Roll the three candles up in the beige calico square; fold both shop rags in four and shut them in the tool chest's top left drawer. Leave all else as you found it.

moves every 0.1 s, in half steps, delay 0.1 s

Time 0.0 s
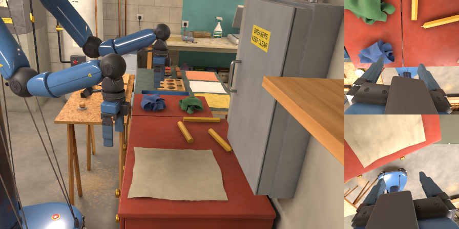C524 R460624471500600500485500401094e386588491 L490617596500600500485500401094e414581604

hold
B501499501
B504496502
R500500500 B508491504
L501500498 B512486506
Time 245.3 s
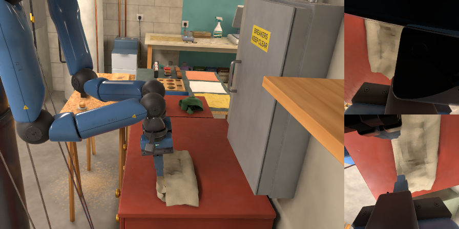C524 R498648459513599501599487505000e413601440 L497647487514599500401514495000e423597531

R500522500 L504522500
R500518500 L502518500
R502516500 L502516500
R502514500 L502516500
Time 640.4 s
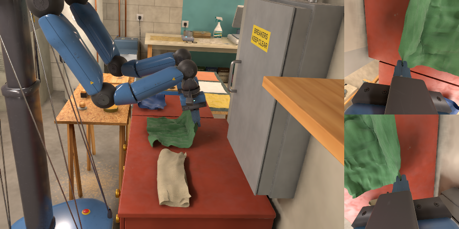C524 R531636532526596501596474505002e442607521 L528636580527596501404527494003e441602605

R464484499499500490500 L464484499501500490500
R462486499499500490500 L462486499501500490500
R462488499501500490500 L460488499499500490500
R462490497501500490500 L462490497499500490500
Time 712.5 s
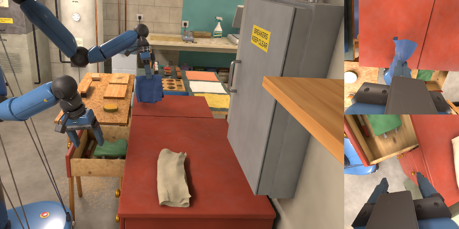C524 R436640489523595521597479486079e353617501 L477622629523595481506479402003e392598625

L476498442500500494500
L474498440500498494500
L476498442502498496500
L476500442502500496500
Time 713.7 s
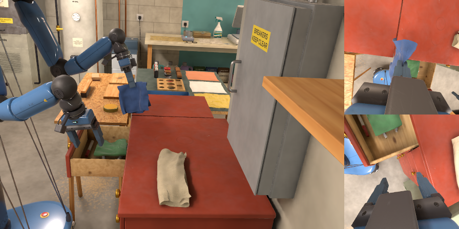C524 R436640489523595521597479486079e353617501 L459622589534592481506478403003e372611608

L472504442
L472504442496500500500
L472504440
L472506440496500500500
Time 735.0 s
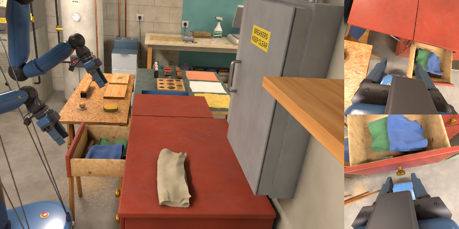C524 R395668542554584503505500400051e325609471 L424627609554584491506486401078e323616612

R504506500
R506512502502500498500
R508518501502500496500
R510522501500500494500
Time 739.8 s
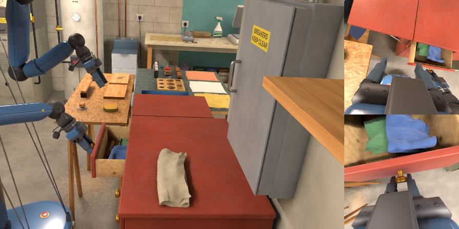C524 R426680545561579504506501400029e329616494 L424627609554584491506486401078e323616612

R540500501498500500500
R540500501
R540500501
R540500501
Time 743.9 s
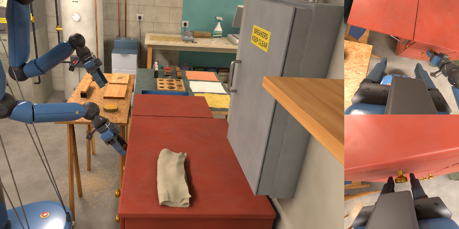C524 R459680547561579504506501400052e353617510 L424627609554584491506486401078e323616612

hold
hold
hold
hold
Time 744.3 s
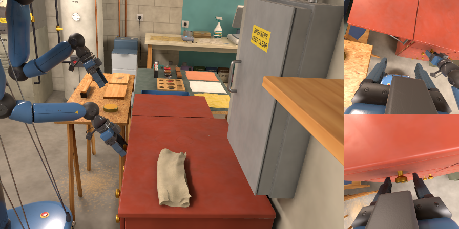C524 R458680547561579504507501400059e353617510 L424627609554584491506486401078e323616612

R494496498500502500503
R488488499500502500506
R478478498
R470470496498500500511
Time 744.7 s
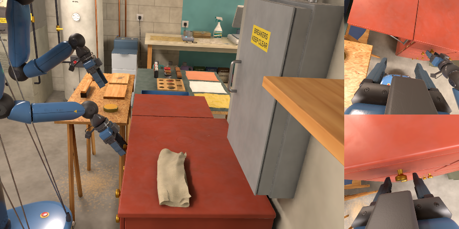C524 R457678547561579504506500400059e351617509 L424627609554584491506486401078e323616612

R463464493
R459460489500502498503
R459458487
R459458483500500496504
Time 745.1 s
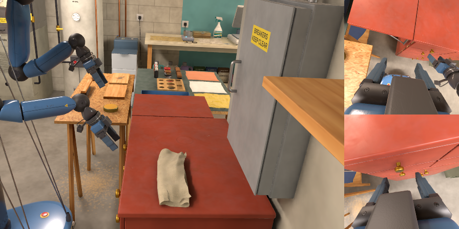C524 R447668545561579503505500400073e341618504 L424627609554584491506486401078e323616612

R458458479
R460460479500500498500
R462460477500500496500
R462460475
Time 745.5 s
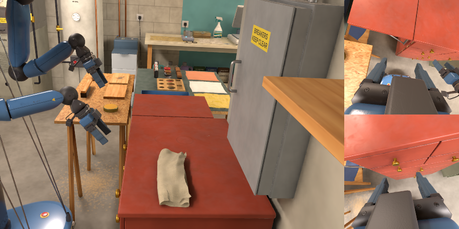C524 R438659540564577503505500400077e331616498 L424627609554584491506486401078e323616612

R462462471500500498500
R463464467500500498503
R467464464500500496500
R467464464
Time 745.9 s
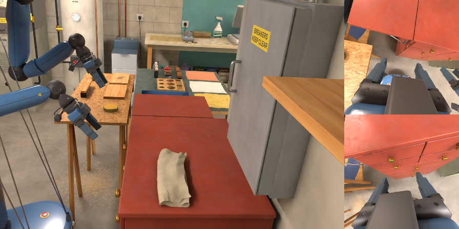C524 R431652534565576503505500400078e324615494 L424627609554584491506486401078e323616612

R469468466502500498500
R476474470
R485482481500500498500
R491488489
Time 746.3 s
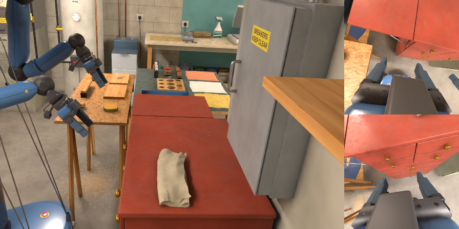C524 R425645527566575504505500400080e315612492 L424627609554584491506486401078e323616612

R496494494
R498498498
hold
hold
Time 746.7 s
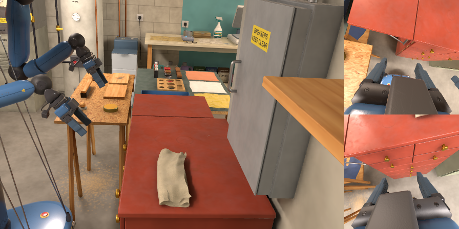C524 R424644526566575504505500400080e312611491 L424627609554584491506486401078e323616612

hold
hold
hold
hold
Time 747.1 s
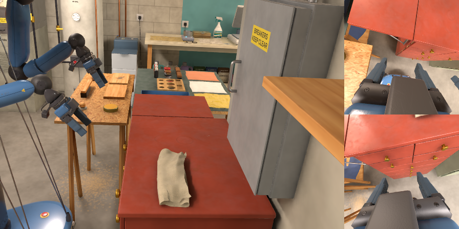C524 R424644526566575504505500400080e312611491 L424627609554584491506486401078e323616612

hold
hold
hold
hold
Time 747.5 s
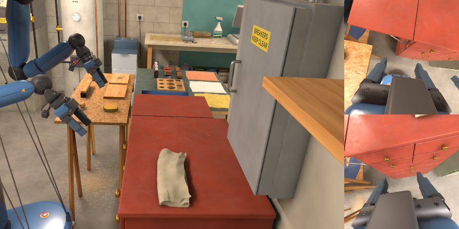C524 R424644526566575504505500400080e312611491 L424627609554584491506486401078e323616612

done
